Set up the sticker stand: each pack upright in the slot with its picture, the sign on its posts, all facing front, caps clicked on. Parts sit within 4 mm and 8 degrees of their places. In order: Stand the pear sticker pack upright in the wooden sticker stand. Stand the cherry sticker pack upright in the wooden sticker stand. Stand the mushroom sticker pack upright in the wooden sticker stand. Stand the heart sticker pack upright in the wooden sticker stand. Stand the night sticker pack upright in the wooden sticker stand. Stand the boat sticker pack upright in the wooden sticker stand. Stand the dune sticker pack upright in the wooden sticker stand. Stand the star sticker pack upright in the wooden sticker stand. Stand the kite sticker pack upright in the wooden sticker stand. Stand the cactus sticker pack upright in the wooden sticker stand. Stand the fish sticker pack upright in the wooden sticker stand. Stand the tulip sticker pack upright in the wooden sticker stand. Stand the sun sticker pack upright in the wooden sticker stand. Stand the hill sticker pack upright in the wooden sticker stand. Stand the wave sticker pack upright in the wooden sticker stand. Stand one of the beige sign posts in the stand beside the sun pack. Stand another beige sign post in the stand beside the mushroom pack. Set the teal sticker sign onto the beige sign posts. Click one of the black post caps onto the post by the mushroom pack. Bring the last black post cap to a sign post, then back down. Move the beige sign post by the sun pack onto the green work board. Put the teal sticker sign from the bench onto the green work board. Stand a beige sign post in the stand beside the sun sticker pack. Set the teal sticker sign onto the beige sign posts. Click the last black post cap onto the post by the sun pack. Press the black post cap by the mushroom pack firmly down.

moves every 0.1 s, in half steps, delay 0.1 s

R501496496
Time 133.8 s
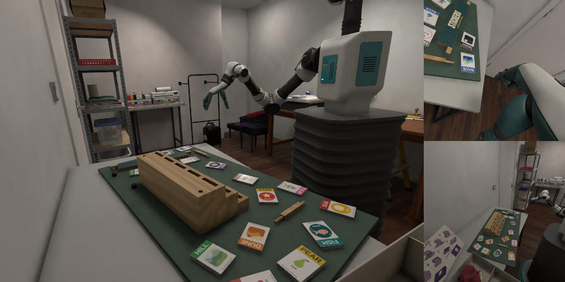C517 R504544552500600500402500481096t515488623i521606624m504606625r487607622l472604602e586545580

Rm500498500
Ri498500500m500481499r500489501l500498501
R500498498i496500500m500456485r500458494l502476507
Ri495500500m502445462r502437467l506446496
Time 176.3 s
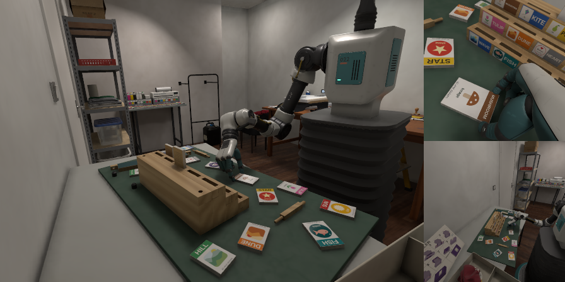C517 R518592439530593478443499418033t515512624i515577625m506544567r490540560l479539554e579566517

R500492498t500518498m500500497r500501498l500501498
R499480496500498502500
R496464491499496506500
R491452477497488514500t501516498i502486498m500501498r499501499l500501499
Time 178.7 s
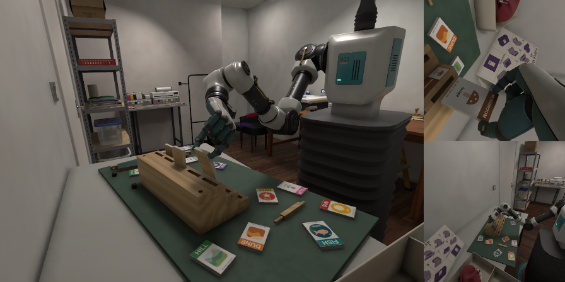C517 R492546380440567455565508425033t516514625i516578625m506545563r490543556l478541551e563546453

hold
hold
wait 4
R506496501
hold
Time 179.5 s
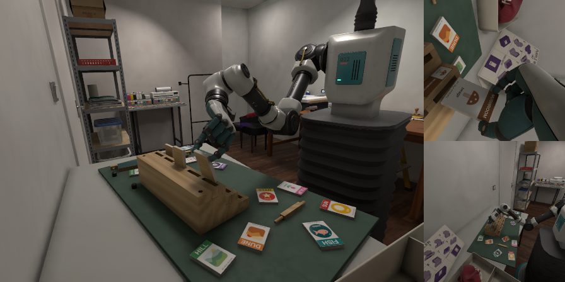C517 R492547380440566455566508425033t516514624i516578625m506545563r490543556l478541551e564546454

hold
hold
R502502499504496499500
R500506498506494500500
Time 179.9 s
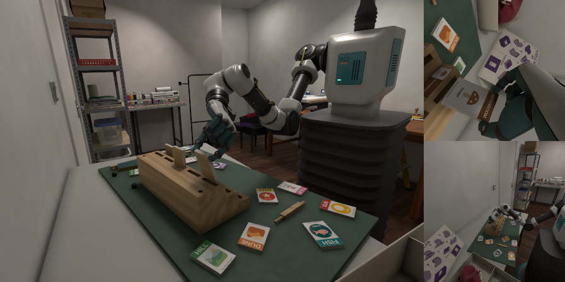C517 R492547380440566455566508425033t516514624i516578625m506545563r490543556l478541551e563546454

R500506498
R500504498502498500500
R499502496
R498502493
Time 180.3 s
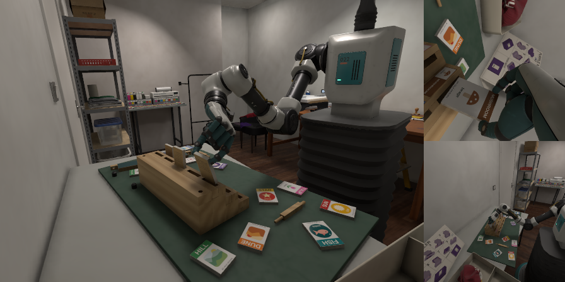C517 R492549380442568455568510427033t516514624i516578625m506545563r490543556l478541551e563545454

R500500494
R503500495
R505500497499500498500
R504502501495502497500
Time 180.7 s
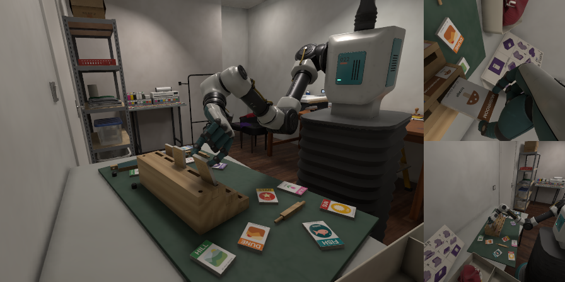C517 R491550379442568455568510427033t516514624i516578625m506545563r490543556l478541551e562545453

R500504508491504494500
R498504514488506491500
R508504518
R522504520499502498500
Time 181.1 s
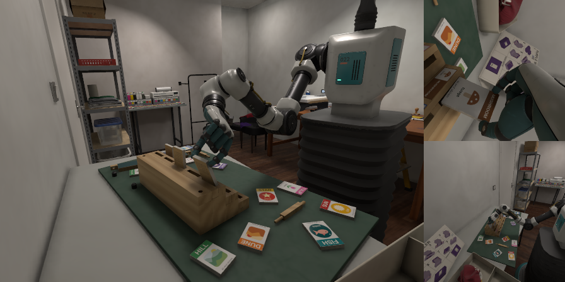C517 R491551381444568452566501425033t515514624i515578625m506545563r490543556l478541551e562548457

R528504518
R527510515501500502500
R518514511
R513514507
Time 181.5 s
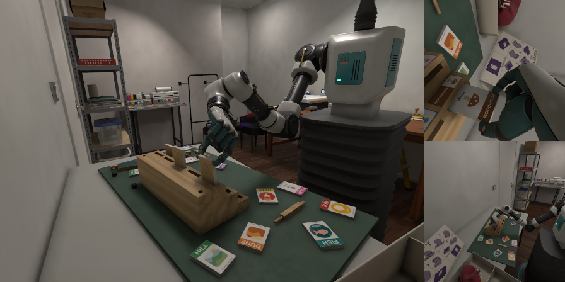C517 R495553384443568453565502424033t515514624i515578625m506545563r490543556l478541551e566552459

R505506503
hold
hold
R504496499502500500500
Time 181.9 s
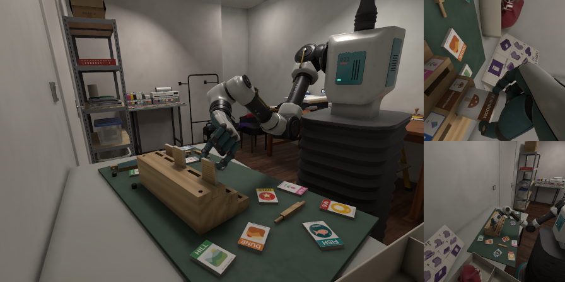C517 R496555385443568453566502425033t515514624i515578625m506545563r490543556l478541551e567552460

hold
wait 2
Rt500508499i500493499
R502494500500500498500t499500500i500499500
R507488504t500498500i500502500
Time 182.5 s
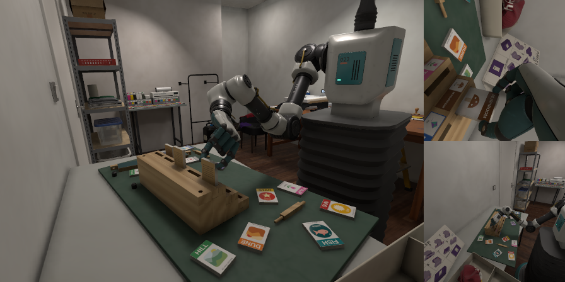C517 R496555385443568453566503425034t515513624i515579625m506545563r490543556l478541551e567552459

R512480509500502498500t500496500i500504500
R518470517500506498500t500494500i500507500m500499503r500499502l500499502
R518464525499512496500i500506500m500499506r500497503l501497503
R513468538497522489500t500497500i500503500m500500507r500498506l500498505
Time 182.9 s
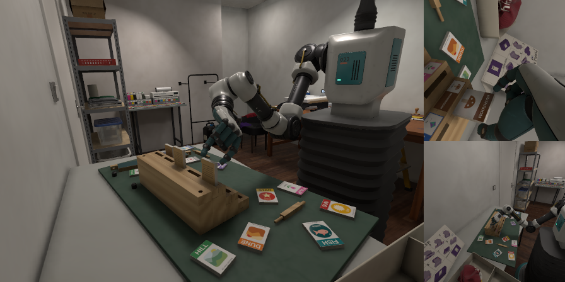C517 R498550388443569455563502422042t515507625i515586625m506544566r490542558l478540553e568553459

R504480549492534483500m500500506r500499504
R495496561488548476500m500500505l500500502
R487506565484558473500t500501500m500500504r500500502l501500502
R483512572483564469500r500500502
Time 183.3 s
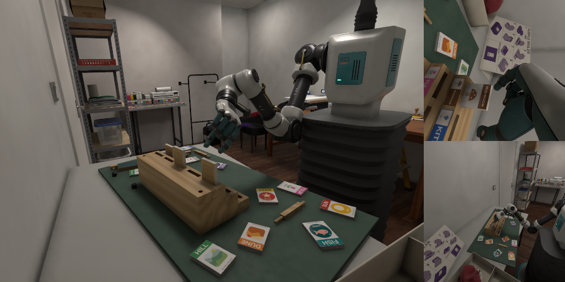C517 R497549399442575467537488408044t515507624i515586625m506543573r490541562l478539556e571558466

R481514574481566470500r500500502l501500502
R482514576481566470500r500500502l500500502
R482516576481566470500r500500502
R480516577479566470500r500500502
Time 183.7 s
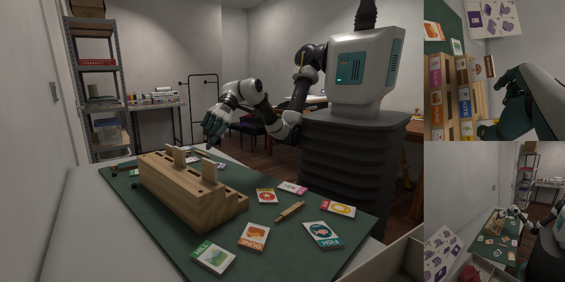C517 R493553414447583481491473404043t515507625i515586625m506544574r490541565l478539559e576564475

R480518577478566472500
R480518577478566474500
R482518576478566474500
R482520576477566476500
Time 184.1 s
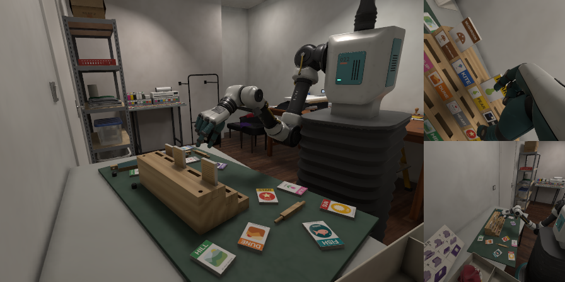C517 R489557429458590489447465423043t515507625i515586625m506544574r490541566l478539559e578567484

R482520578477566476500
R482520578477568478500
R484520578474568479500
R486522579476568481500
